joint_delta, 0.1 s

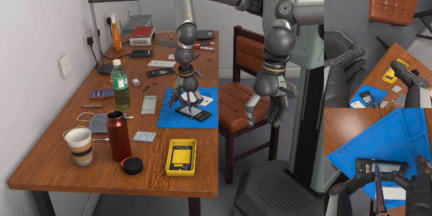R joints 112 23 -125 107 -63 16 -132, 481 -141 59, -8 -5 -100, 53 -85 0, 5, tips 0 -13 129, 23 81 144, 0 10 131, -23 81 144. L joints 139 55 -126 125 -76 15 -26, 472 292 216, 18 0 -98, 98 -1 18, 52, tips 0 36 145, 23 -34 146, 0 -34 146, -23 -34 146. Torso joints 629. Base. Camera 1056 971 770, -33 -80 -49, -90 42 -8

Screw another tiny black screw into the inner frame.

R474536533502484493777495t500522482i500501500m500467470r500501500 L500500500500500500500499t500500500i500500500m500500500r500500500 B500500500
